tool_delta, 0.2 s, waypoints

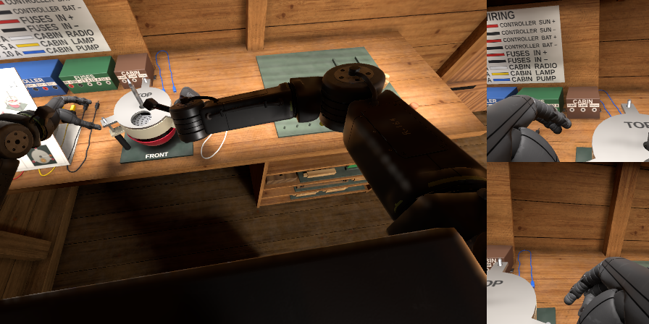R -182 435 425, -56 78 29, 29 -15 95, 26, tips 12 13 105, 12 66 105, 5 37 63, -8 33 56, -18 33 50. L -403 424 388, 47 77 44, 53 15 -83, 75, tips 13 4 104, 19 -82 106, 5 -86 105, -8 -34 55, -18 -33 49. Base. Camera 1446, 0 87 50, 100 0 0

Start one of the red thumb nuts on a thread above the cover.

R500500500500500500501t500499500i500500500m500500500r500500500l500500500 L534535507494494513480t500487500i501510499m500512500r500500500l500500500 B500500500
